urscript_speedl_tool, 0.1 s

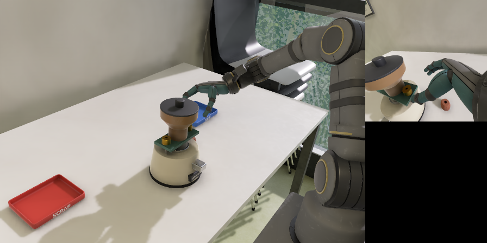R 58 438 830, -46 60 -65, -81 1 58, 65, tips 13 0 104, 20 78 106, 5 78 105. Base. Camera 1334, 3 50 87, 100 -6 0

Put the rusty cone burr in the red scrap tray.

speedl(in_tool([-0.173, 0.062, 0.088, 0.07, -1.55, -0.16]), a=5)
rq_move(117)
set_thumb([0.001, 0.024, 0.001])
set_index([0.000, -0.021, 0.000])
set_middle([0.000, -0.024, 0.000])
set_base([0.000, 0.000, 0.00])
